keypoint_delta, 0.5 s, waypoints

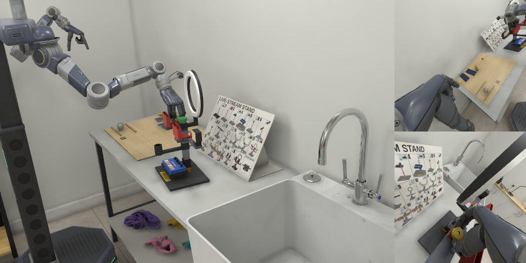R -132 588 1716, 0 100 0, 57 0 -82, 28, tips 15 26 124, 23 68 125, 6 69 125, -10 40 63, -21 40 56. L -708 333 2343, 1 98 -18, -100 0 -9, 62, tips 15 5 124, 15 -99 126, 6 -44 74, -10 -40 66, -21 -40 59. Base. Camera 828, -3 36 93, 100 8 0

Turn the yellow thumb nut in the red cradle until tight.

R500500500485501492517501508t500497500i500503500m500501500r500500502l500500502 L500500500504500500495500499t500499500m500500499r500500500l500500500 B500500500
